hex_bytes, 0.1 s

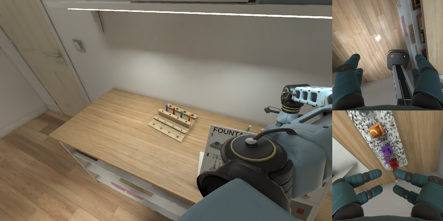R 573 503 397, 19 96 -20, 73 0 68, 20, tips 19 -18 109, 19 18 109, -19 18 109, -19 -18 109. L -477 294 81, 0 100 0, 70 0 72, 112, tips 19 66 131, 19 -66 131, -19 -66 131, -19 66 131. Base. Head -46 41. Camera 634, 0 66 75, 100 0 0

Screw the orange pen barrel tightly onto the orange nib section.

7FF8057F4800800800D2E800800800800800800800800800800800800800800800800800800000800800800800800800800800800800800800800800800800800
